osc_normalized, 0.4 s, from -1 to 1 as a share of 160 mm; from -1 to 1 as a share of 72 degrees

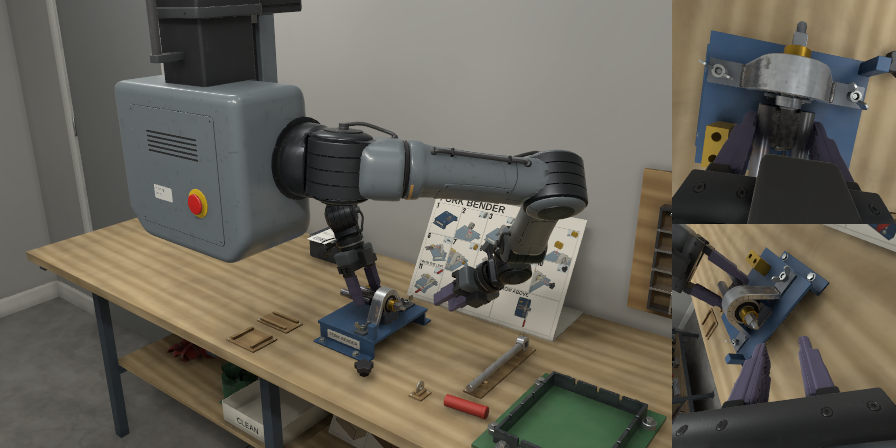R 495 -148 122, 0 77 -64, 76 -41 -50, 34. L 462 57 89, 0 -37 -93, -100 0 0, 59. Base. Camera -702 -908 818, 70 63 -34, 67 -75 -3

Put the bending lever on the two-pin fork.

[0.126, -0.289, -0.078, -0.230, 0.144, -0.172, 0.29, 0.000, 0.000, 0.000, 0.000, 0.000, 0.000, -0.01, 0.000, 0.000, 0.000]
